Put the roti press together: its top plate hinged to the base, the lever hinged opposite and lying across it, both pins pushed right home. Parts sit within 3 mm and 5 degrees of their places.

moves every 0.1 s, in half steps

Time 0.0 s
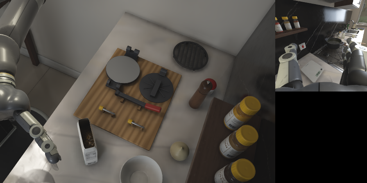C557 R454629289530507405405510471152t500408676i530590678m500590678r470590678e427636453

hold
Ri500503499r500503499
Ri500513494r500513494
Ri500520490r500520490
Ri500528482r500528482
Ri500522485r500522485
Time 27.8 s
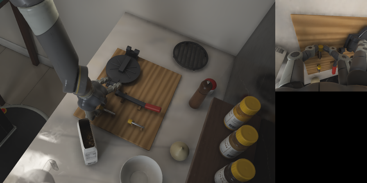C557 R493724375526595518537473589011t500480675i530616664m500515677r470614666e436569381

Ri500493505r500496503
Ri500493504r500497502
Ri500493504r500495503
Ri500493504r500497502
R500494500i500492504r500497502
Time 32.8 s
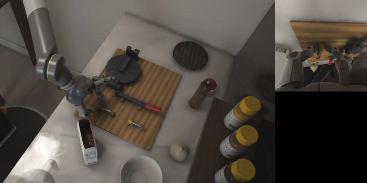C557 R489724377552586499532482593022t500477675i530625657m500523678r470625657e411642464

Rt500503501m500495500
Rt500503501m500495500
R502508504t500504501m500495500
Rt500504501m500495500
Rt500504501m500495500
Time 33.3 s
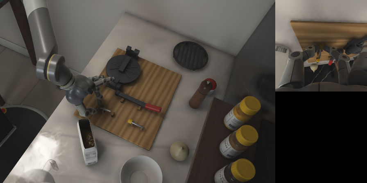C557 R489724377552586499532482593013t500481676i530625657m500517678r470625657e411643464

Rt500501500m500499500
Rt500504498i500498502m500492496r500498502
Ri500495505r500495505
Rt500505498i500493506m500491497r500494505
Ri500495504r500494505
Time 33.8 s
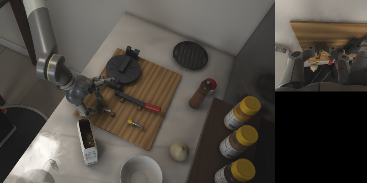C557 R489725377552586499532482593009t500482675i530622659m500514677r470622659e411643464

Rr500497502
Rt500505499i500497502r500497502
hold
R500502500
R502500500502498502500
R504496498503498508500
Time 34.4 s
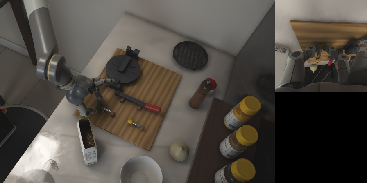C557 R489724377551586500531482593009t500482676i530616664m500514678r470616664e412642464

R508492497507498513500
R511492493508496519500
R513492491510494525500t500505498i500499501r500499501
R515492491511496527500
R515492489513496527500e561458448
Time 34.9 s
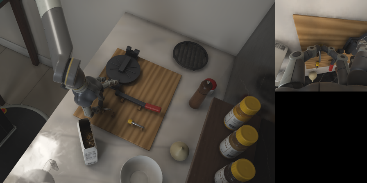C557 R492722376531594509532480593000t500486674i530615665m500509677r470615664e425631455

R515494489512496525500e555470447
R513498491508496521500t500502500
R509500495505498513500t500501500
R506504497503498506500
hold
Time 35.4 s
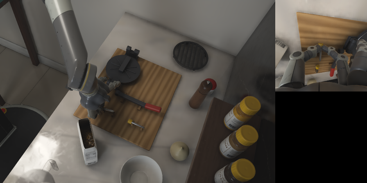C557 R493721375518597516532479593000t500487674i530615665m500510677r470615665e434625446

hold
hold
R504502498m500498499
R502500498m500500501
R502500498t500498500m500502500
